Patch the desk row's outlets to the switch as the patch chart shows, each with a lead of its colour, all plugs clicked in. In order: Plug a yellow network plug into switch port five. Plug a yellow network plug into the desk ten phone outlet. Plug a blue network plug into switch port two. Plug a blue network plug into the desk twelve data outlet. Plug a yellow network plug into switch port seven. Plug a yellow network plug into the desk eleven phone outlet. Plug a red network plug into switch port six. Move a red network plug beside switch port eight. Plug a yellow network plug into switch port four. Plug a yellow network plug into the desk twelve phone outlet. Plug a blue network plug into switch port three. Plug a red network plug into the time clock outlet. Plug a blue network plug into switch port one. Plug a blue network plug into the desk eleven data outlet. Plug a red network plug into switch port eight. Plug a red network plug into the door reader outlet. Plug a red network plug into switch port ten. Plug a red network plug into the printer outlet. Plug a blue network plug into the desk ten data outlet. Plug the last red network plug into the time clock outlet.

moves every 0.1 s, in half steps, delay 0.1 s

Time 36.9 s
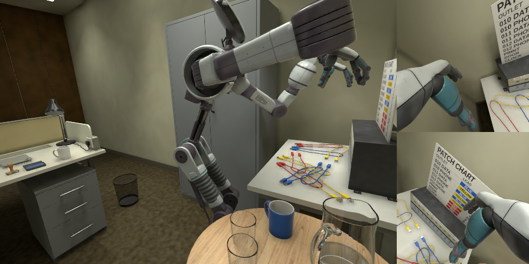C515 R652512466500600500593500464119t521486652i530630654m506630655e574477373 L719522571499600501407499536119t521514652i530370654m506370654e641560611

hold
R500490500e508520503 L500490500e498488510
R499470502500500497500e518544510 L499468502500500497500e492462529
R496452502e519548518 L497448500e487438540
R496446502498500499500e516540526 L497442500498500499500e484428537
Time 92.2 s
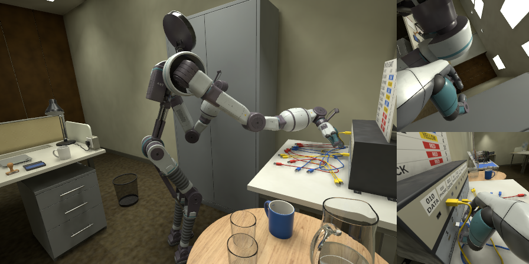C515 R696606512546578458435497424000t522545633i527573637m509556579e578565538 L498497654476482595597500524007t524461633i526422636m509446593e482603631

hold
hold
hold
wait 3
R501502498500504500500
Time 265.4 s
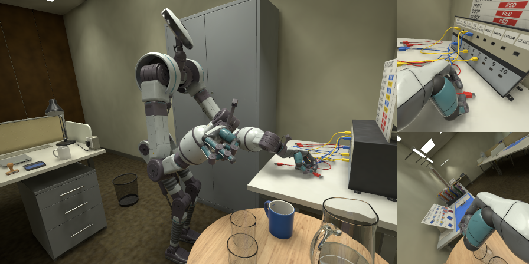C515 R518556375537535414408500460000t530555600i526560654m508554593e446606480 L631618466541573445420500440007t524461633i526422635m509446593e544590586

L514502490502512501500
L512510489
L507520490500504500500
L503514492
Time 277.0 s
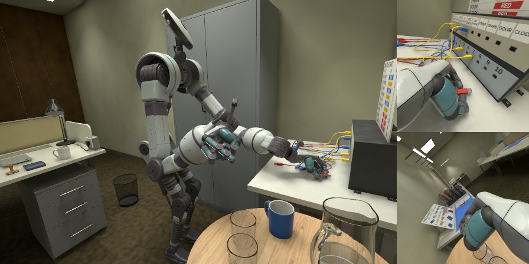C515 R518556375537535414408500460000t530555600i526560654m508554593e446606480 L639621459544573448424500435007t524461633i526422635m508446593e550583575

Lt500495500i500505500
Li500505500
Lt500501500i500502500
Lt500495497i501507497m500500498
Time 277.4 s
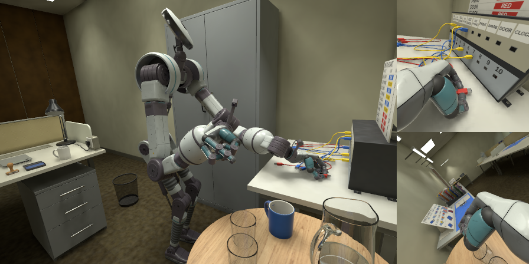C515 R518556375537535414408500460000t530555600i526560654m508554593e446606480 L639621459544573448424500435002t524458634i527426636m508446593e550583575

Lt502487493i503513493m500501496
Lt503480490i504519489
Lm500500496
Lm500500496
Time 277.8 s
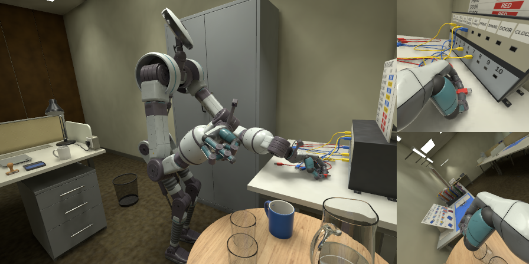C515 R518556375537535414408500460000t530555600i526560654m508554593e446606480 L639621459544573448424500435000t524457633i527428635m508447589e550583575

Lm500500496
Lt503481490m500500496
Lm500500496
hold
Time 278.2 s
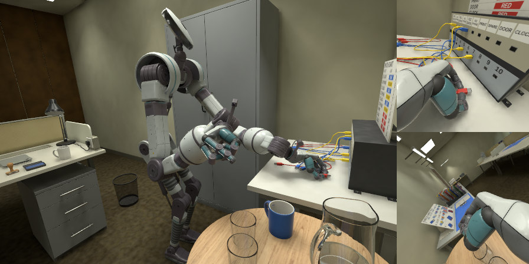C515 R518556375537535414408500460000t530555600i526560654m508554593e446606480 L639621459544573448424500435000t524456633i527427635m508446584e550583575

Lt501489495i502511494m500500499
L496498502t500499500i500501500m500500502
L494498505t500501500i500499500
hold
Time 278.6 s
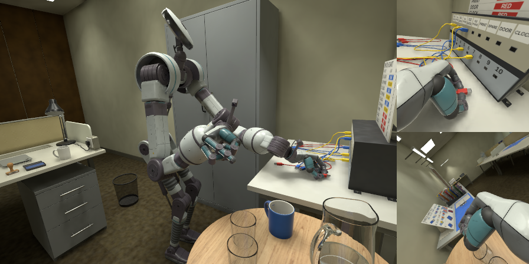C515 R518556375537535414408500460000t530555600i526560654m508554593e446606480 L639621459544573448424500435001t524458633i527426636m508446584e550583576

Lt500501499i500499499
hold
Lt501502500i500499500
Lt501494498i501506497m500499507
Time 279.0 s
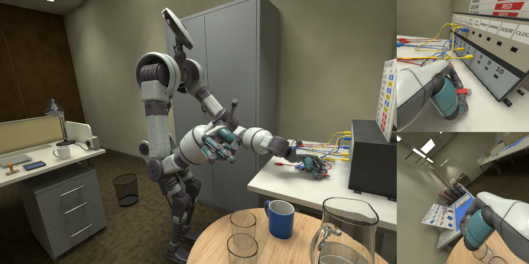C515 R518556375537535414408500460000t530555600i526560654m508554593e446606480 L639621460544573448424500435003t524459633i527425635m508446584e550584576

L503500500t502486495i503513494m500499504
Lt503480491i504518490m500499499
Lt502481491m500500496
Lm500500496
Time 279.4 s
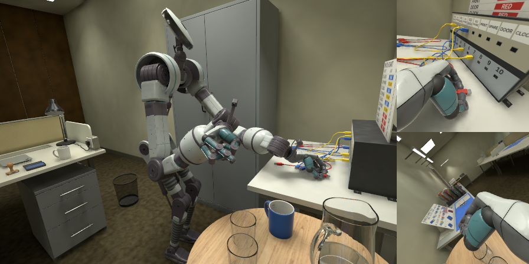C515 R518556375537535414408500460000t530555600i526560654m508554593e446606480 L639621459544573448424500435000t524456633i527427635m509445586e550583576

Lm500500496
Lm500500496
hold
Lm500499497
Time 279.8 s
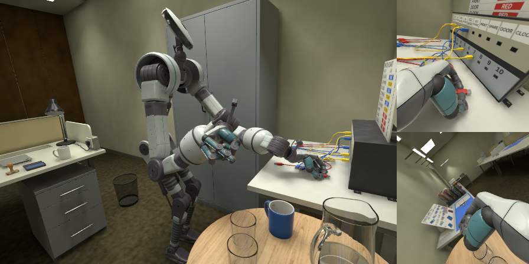C515 R518556375537535414408500460000t530555600i526560654m508554593e446606480 L639621459544573448424500435000t524456633i527427635m509446581e550583576

Lt502489495i502510495m500500499
Lt500499500i500501500m500500501
Lt500501500i500499500
hold
Lt500501500i500499500
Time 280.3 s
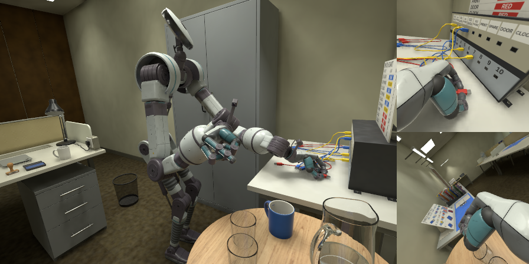C515 R518556375537535414408500460000t530555600i526560654m508554593e446606480 L639621459544573448424500435002t524457633i527425636m509445581e550583576

Lt500501500
Lt500504500i499496500
Lt500504499i499496499
Lt500503500i500498500m500500502
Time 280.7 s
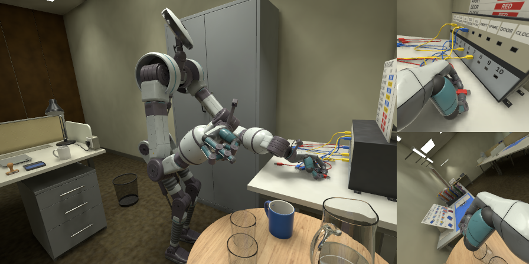C515 R518556375537535414408500460000t530555600i526560654m508554593e446606480 L639621459544573448424500435006t524460633i526423635m509445582e550583576

Lm500501506
L500494500m500500507
L500484500m500500507
L500480500m500500505
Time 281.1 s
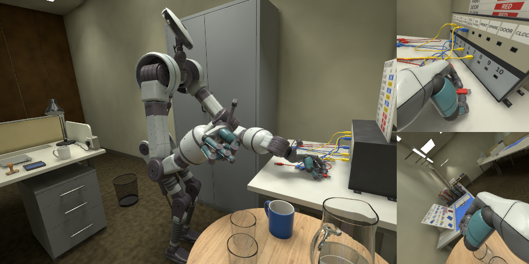C515 R518556375537535414408500460000t530555600i526560654m508554593e446606480 L639620459544573448424500435008t524462633i527421636m509446588e550583576

hold
Li499500500m500500502
hold
hold
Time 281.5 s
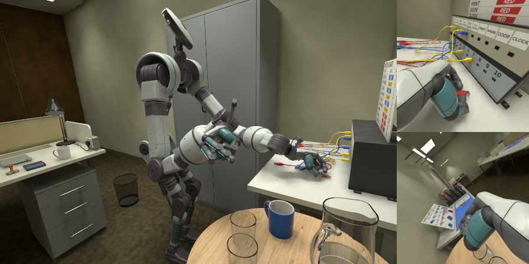C515 R518556375537535414408500460000t530555600i526560654m508554593e446606480 L639618459544573448424500435008t524462633i526422636m509446592e550583576

L500502507500486500500e499494484
L499502512502476501500e503488475
L501500506502484501500e505490482
L502502501
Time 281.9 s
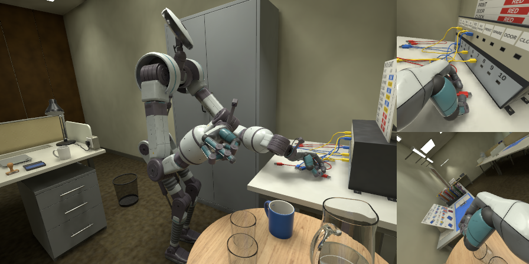C515 R518556375537535414408500460000t530555600i526560654m508554593e446606480 L639619461549573453431500427008t524462633i526421636m509446593e551582573

L500508500e506494499
L500516500e509492501
L500514500e507496500
Le503500500
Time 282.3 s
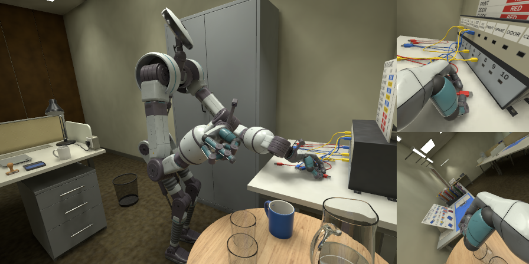C515 R518556375537535414408500460000t530555600i526560654m508554593e446606480 L639621461550573454432500427008t524462633i526421636m509446592e552581573

hold
Lt500499500i500502500
Lt500495500i500505500
Li501505500
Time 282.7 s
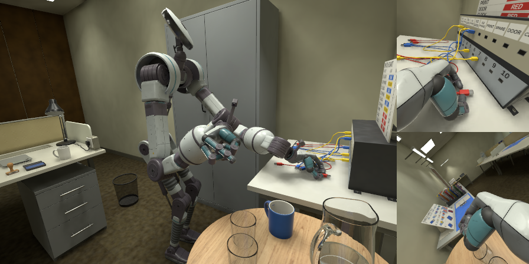C515 R518556375537535414408500460000t530555600i526560654m508554593e446606480 L639621461549574454432500427005t524460633i526423636m509446592e552581573

Li501505500
Lt500502500i500501500
Lt501494497i501508496m500500499
Lt502486493i503514492m500500496
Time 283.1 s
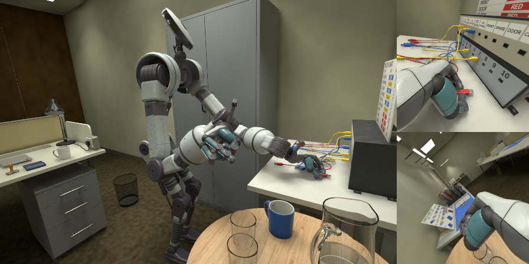C515 R518556375537535414408500460000t530555600i526560654m508554593e446606480 L639621461549574454432500427002t524459633i527427635m509446592e552581573

Lt503480490i504519489
Lm500500496
Lm500500496
Lm500500496
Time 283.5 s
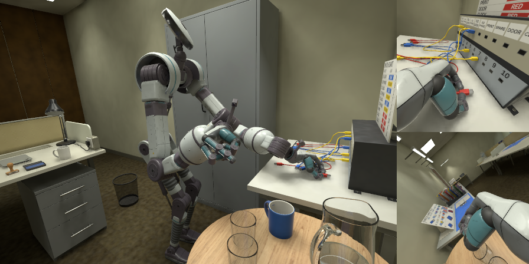C515 R518556375537535414408500460000t530555600i526560654m508554593e446606480 L639621461549574454432500427000t524457633i527428635m509446587e552581573

Lm500500496
Lm500500496
L502496501
L504476501500498500500m500500497
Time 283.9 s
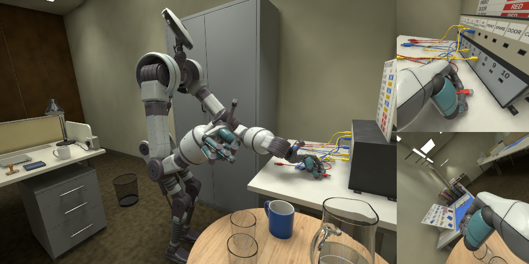C515 R518556375537535414408500460000t530555600i526560654m508554593e446606480 L639621461549574454432500427000t524457633i527428635m509446582e552581573

L510450502502494501500e517484493
L528428509504488505500m500499498e545456488
L548420519506482509500e554442479
L568428528508478510500e557432474
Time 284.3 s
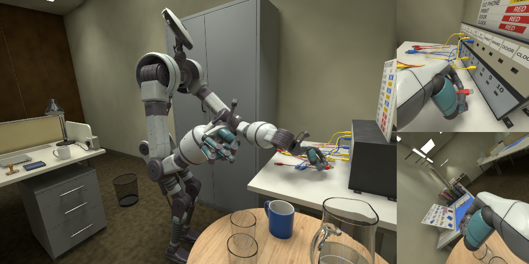C515 R518556375537534414408500460000t530555600i526560654m508554593e446606480 L645607464551576460438500422001t524457633i527428635m509445580e560573570

L575446535509478511500e558430477
L573462539506482509500e545442485
L562478536504486508500
L549492532
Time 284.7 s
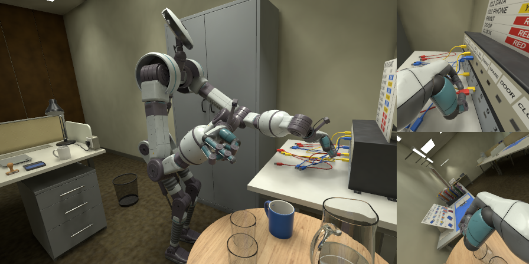C515 R518556375537535414408500460000t530555600i526560654m508554593e446606480 L661599472550581470449500414001t524457633i527428635m509445579e569561567

L532498525
L517502514
hold
hold
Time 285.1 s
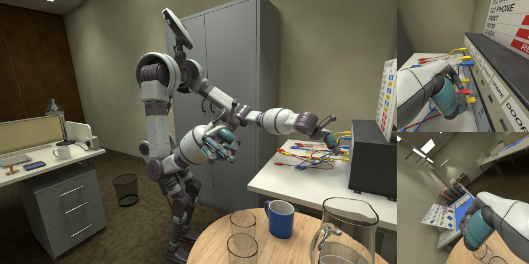C515 R518556375537535414408500460000t530555600i526560654m508554593e446606480 L665599475550581471450500413001t524457633i527428635m509445579e570560568

hold
L516514516505496506500
L530526531509492511500
L528534527509494511500
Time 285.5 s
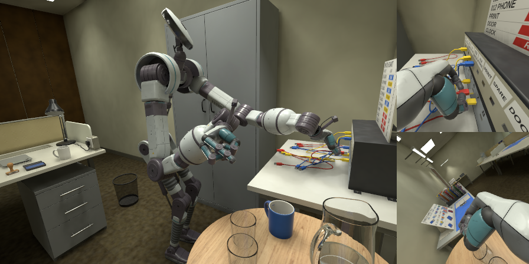C515 R518556375537535414408500460000t530555600i526560654m508554593e446606480 L668602479548584475453501412001t524457633i527428635m509445579e571558566

L515534513506496509500e508480489
L505520503e509484494
L502504501
hold
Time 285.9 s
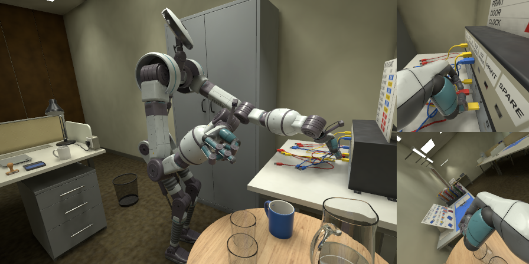C515 R518556375537535414408500460000t530555600i526560654m508554593e446606480 L670606481545587478454502411001t524457633i527428635m509445579e572555564

hold
hold
L504502498
L506502495e507486493
L507502493e512480494
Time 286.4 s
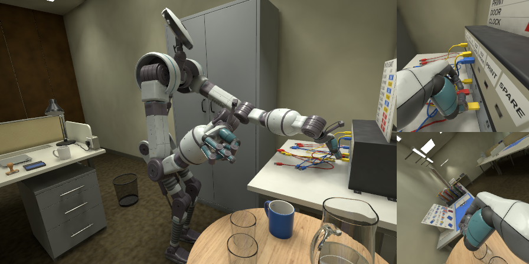C515 R518556375537535414408500460000t530555600i526560654m508554593e446606480 L671607480545587478454502411001t524457633i527428635m509445579e573554564

L511502495e510480492
L509502494e509484491
L509502494e507484490
L509504494e502488490
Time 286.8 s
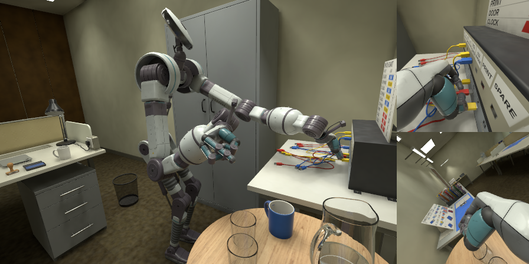C515 R518556375537534414408500460000t530555600i526560654m508554593e446606480 L672606480545587478454501411000t523457633i527428636m509445579e574551563

Le500492490
hold
hold
L505504496502498501500
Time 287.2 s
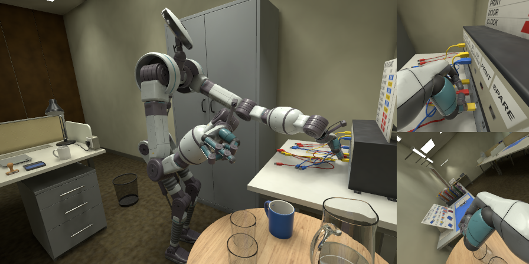C515 R518556375537534414408500460000t530555600i526560654m508554593e446606480 L672606479545587478454501411000t522457632i527428636m509445579e575551563

L506504495503498507500
L507502493505498513500e507468473
L510502492505500511500e508466474
L511502491e504474481
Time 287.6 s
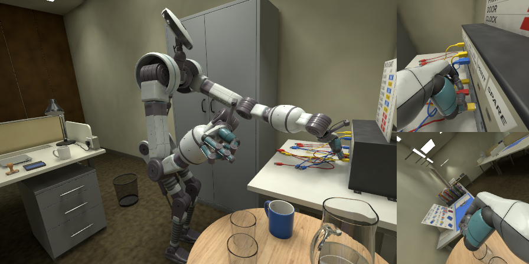C515 R518556375537535414408500460000t530555600i526560654m508554593e446606480 L673606479539590480454500411000t522457632i527427636m509445579e576547560

L514502490e502476480
L514504490e500476478
L514504490e499482480
hold
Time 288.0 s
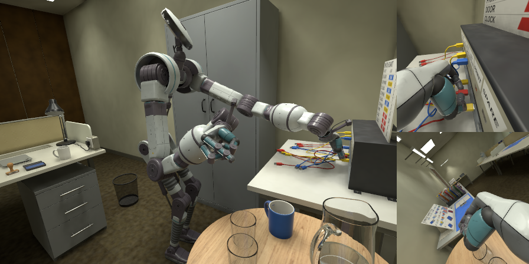C515 R518556375537534414408500460000t530555600i526560654m508554593e446606480 L673606479540590480455500411000t520456632i527427636m509445579e577543559

hold
hold
L507508493500500497500
L507510493496498492500e502500504
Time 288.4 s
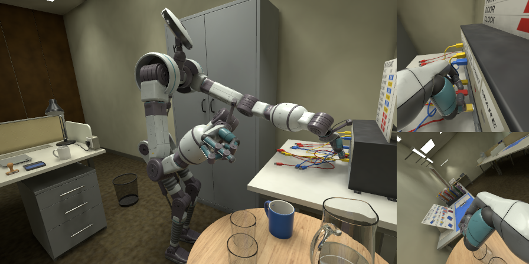C515 R518556375537534414408500460000t530555600i526560654m508554593e446606480 L673606478541589479455500411000t520456632i527427636m509445579e577544559

L506512495495498489500e505498506
L506514495497500491500e502498504
L509514491499500494500e500494493
L511512491e499488484
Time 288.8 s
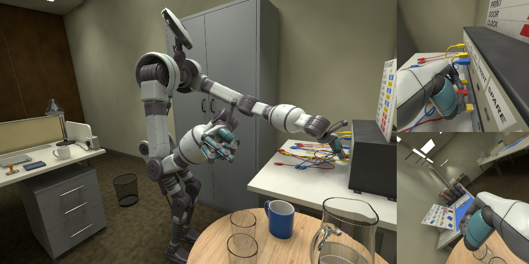C515 R518556375537534414408500460000t530555600i526560654m508554593e446606480 L674606478547585477456501410000t520456632i527427636m509445579e578544562

L511512491e497490483
Le497492483
hold
hold
